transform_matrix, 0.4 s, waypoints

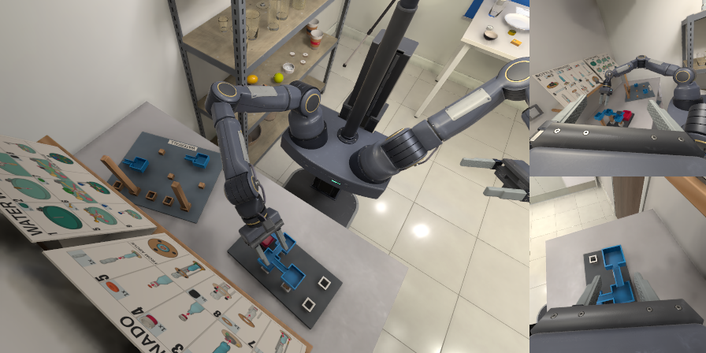R 597 27 236, 19 63 -75, 96 -29 0, 59. L 233 350 474, 44 -89 -7, -84 -39 -39, 110. Base. Camera 813 100 1021, -45 -26 -86, -56 83 4
right matrix: 0.217 0.958 0.188 0.597 0.720 -0.287 0.631 0.027 0.659 -0.002 -0.752 0.236; gripper: 0.059
left matrix: -0.320 -0.837 0.444 0.233 -0.230 -0.386 -0.894 0.350 0.919 -0.388 -0.069 0.474; gripper: 0.110
base: 0.000 0.000 0.000

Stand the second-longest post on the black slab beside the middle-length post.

right matrix: 0.459 0.792 0.403 0.576 0.594 -0.610 0.524 -0.123 0.661 -0.001 -0.751 0.249; gripper: 0.048
left matrix: -0.320 -0.837 0.444 0.233 -0.231 -0.386 -0.893 0.349 0.919 -0.389 -0.070 0.474
